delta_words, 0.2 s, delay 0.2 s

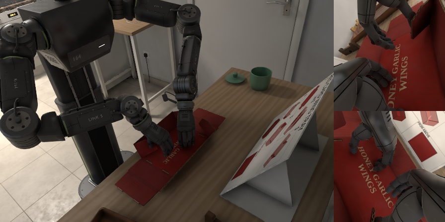R -94 638 622, -13 99 3, 96 13 -26, 46, tips 13 10 104, 18 69 106, 3 69 105, -10 70 102, -23 72 92. L -8 668 685, 0 100 -1, 9 1 100, 49, tips 11 -8 104, 18 -71 105, 4 -67 105, -10 -70 102, -23 -72 92. Base. Camera 682, -6 61 79, 99 10 0

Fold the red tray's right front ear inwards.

R left 23 up 5 near 58 tipnear 4 cw 7 tipright 11 open 1t499499500m501499499r500500500l500500500 L right 1 down 15 away 2 tipaway 0 close 3t502497500i500502500m500498501r500500500l500500500 B500500500
